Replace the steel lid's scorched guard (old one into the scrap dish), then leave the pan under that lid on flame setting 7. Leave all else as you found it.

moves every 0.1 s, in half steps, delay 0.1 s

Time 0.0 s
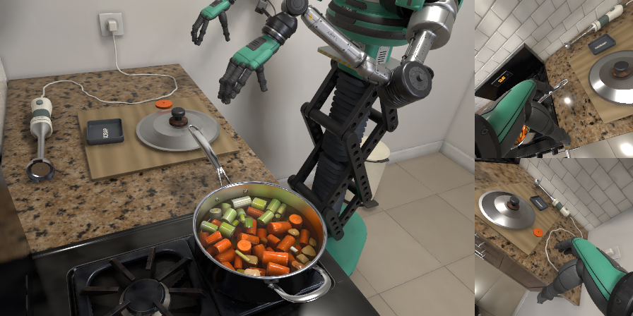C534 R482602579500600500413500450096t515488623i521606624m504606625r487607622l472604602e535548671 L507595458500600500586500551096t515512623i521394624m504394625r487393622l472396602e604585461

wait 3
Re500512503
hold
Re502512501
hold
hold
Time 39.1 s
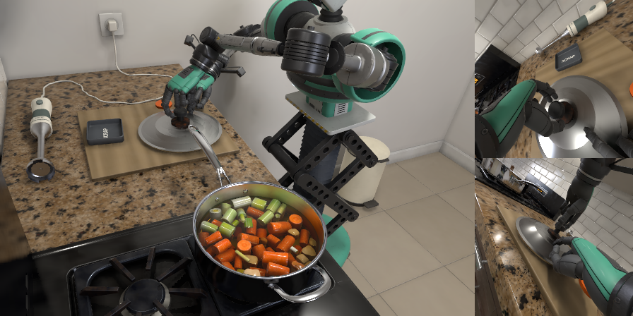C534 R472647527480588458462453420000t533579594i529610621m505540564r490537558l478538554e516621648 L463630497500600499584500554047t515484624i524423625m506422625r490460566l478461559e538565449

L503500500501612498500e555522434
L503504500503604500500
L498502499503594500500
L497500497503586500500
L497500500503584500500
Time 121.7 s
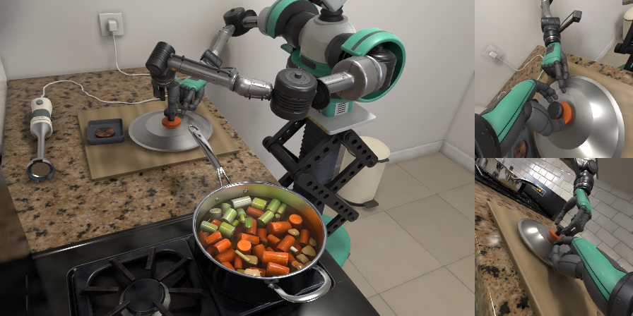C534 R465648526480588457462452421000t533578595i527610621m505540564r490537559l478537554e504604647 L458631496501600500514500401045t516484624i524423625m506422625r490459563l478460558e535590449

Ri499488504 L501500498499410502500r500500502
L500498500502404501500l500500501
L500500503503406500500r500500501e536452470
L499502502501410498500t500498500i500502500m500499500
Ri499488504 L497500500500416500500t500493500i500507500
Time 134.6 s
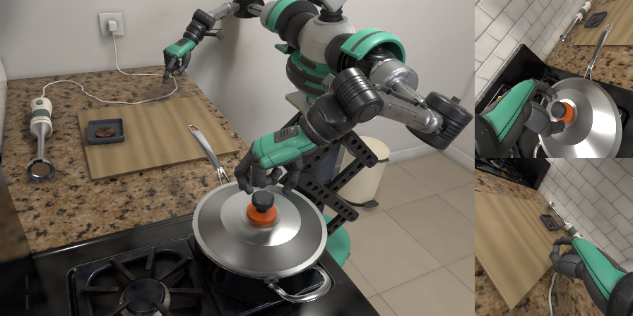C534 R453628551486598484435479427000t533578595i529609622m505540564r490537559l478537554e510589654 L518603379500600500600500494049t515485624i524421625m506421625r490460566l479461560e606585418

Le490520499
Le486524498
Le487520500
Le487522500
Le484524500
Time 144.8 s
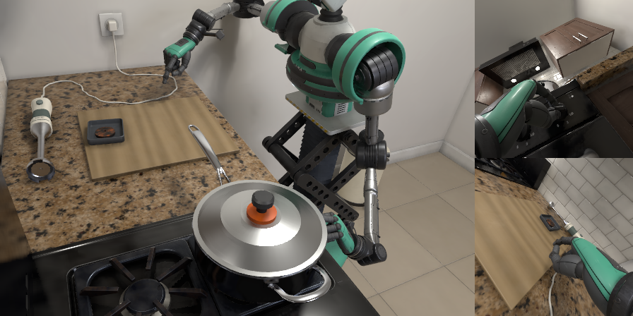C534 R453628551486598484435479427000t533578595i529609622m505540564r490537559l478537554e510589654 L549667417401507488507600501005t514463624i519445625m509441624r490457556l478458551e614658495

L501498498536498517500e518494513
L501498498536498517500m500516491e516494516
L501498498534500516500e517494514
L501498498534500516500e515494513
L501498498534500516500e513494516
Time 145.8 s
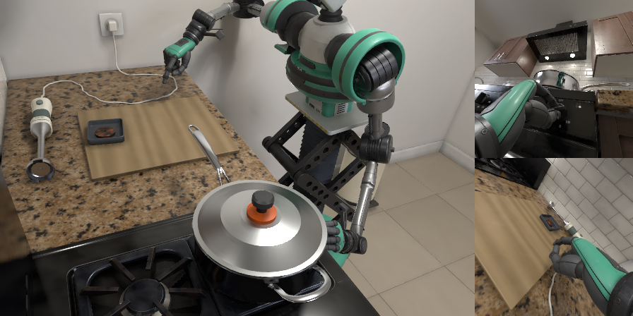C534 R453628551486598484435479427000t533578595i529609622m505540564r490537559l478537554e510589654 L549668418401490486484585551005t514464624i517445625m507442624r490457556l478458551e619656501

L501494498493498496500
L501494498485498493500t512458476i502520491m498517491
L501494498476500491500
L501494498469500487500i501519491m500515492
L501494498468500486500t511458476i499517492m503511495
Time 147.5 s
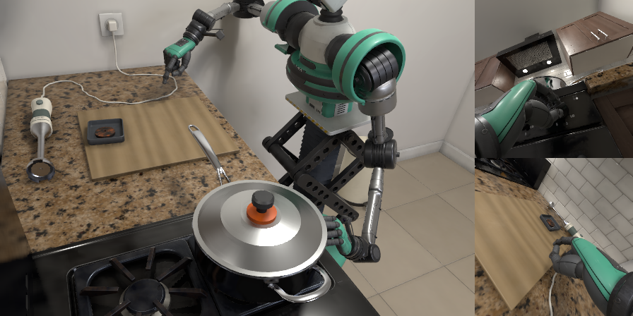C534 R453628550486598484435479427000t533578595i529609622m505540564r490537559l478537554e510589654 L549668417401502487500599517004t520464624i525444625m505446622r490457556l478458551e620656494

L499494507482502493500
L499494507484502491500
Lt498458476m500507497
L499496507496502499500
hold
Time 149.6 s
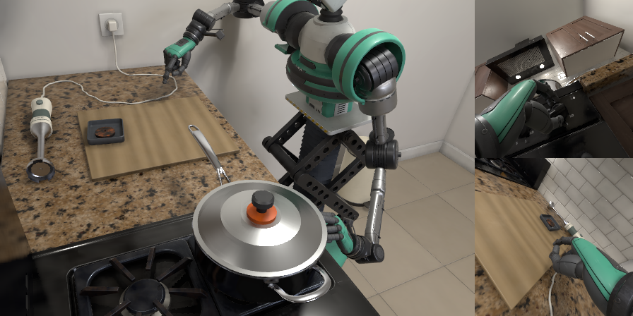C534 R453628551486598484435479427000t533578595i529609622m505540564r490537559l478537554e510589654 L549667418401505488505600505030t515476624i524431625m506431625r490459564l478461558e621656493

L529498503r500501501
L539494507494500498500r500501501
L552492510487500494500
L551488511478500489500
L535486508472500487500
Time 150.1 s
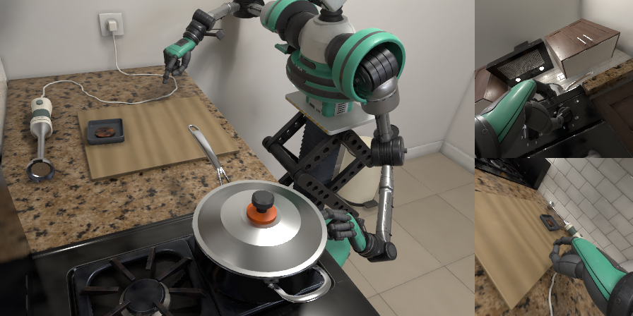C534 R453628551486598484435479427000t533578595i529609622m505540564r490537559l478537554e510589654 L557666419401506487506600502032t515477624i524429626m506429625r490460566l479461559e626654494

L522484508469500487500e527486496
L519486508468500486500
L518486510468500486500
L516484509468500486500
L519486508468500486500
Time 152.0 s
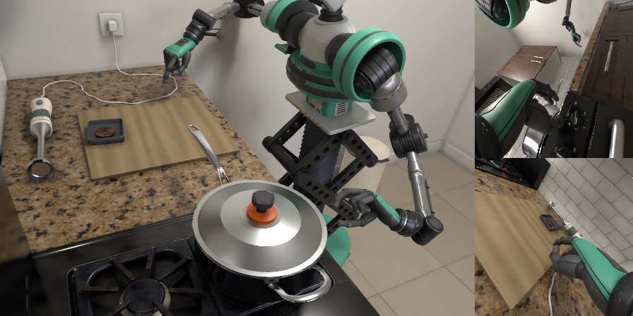C534 R453628551486598484435479427000t533578595i529609622m505540564r490537559l478537554e510588654 L572658424406525476534572440032t515477624i524429626m506429625r490460566l479461559e640645497

hold
hold
Re498512499 Le500500500
hold
Re500520497
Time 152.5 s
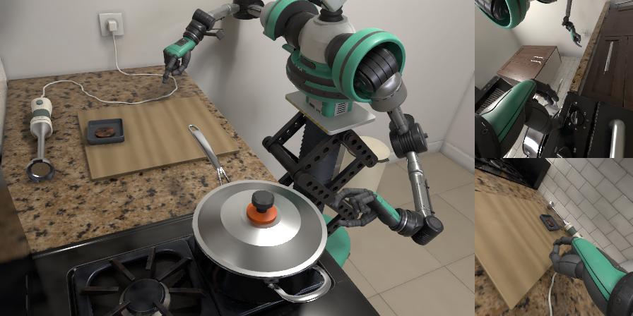C534 R453628551486598484435479427000t533578595i529609622m505540564r490537559l478537554e510590654 L572658424406525476534572440032t515477624i524429626m506429625r490460566l479461559e640645497

R500498497499498502500
R501502498497494503500
R504498495493486505500
R508500491491480505500
R506502490489478507500
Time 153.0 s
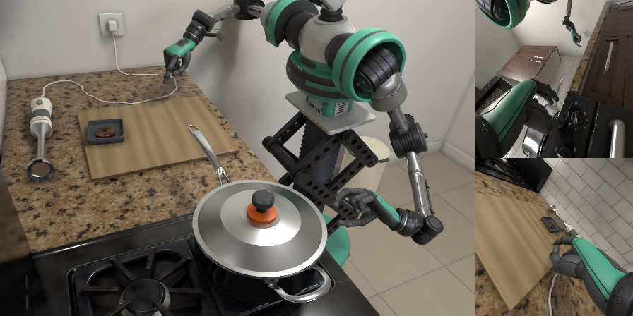C534 R453628550485597481440476424000t533578595i529609622m505540564r490537559l478537554e511589655 L572658424406525476534572440032t515477624i524429626m506429625r490460566l479461559e640645497

R504500493488478508500
R501500498491486505500e508440499
R503500497495490503500e500420487
R505500491e494438485 L500500500
Re495474491
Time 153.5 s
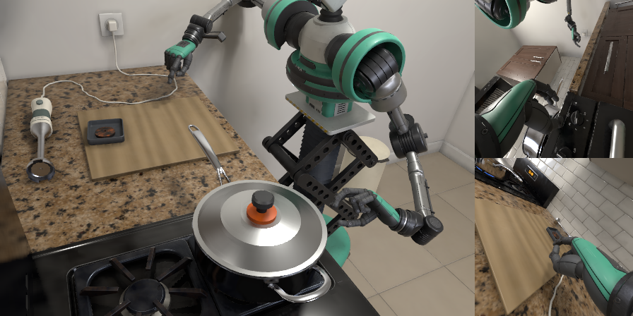C534 R454628548483594471454466418000t533578595i529609622m505540564r490537559l478537554e513574654 L572658424406525476534572440032t515477624i524429626m506429625r490460566l479461559e640645497

hold
hold
hold
hold
hold
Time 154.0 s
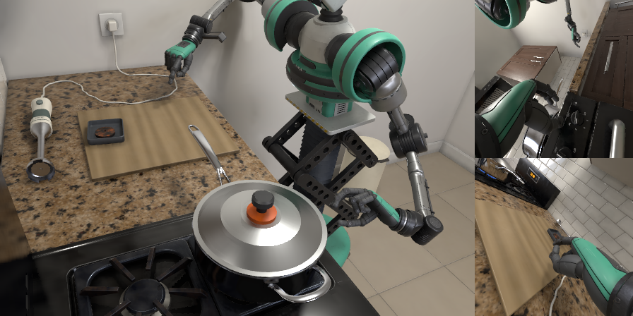C534 R455628548483594470455466418000t533578595i529609622m505540564r490537559l478537554e513571653 L572658424406525476534572440032t515477624i524429626m506429625r490460566l479461559e640645497

hold
hold
hold
hold
hold
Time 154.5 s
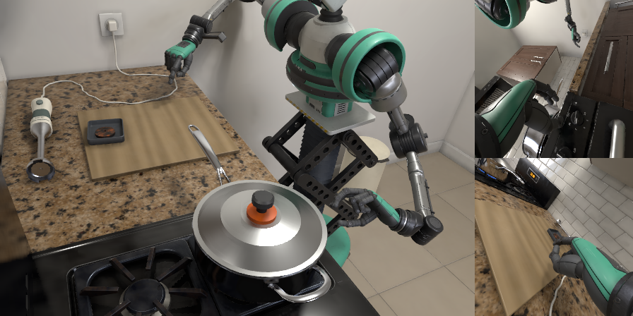C534 R455628547483594470455466418000t533578595i529609622m505540564r490537559l478537554e513571653 L572658424406525476534572440032t515477624i524429626m506429625r490460566l479461559e640645497

hold
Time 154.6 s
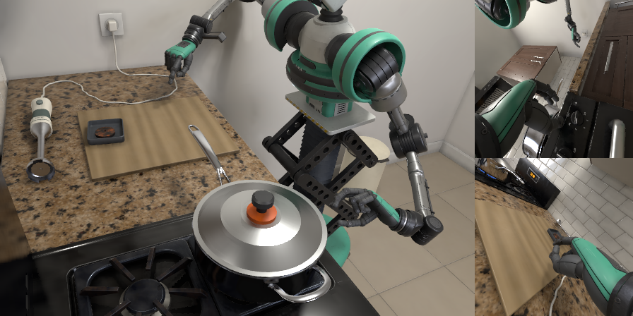C534 R455628547483594470455466418000t533578595i529609622m505540564r490537559l478537554e513571653 L572658424406525476534572440032t515477624i524429626m506429625r490460566l479461559e640645497

R500500500
done
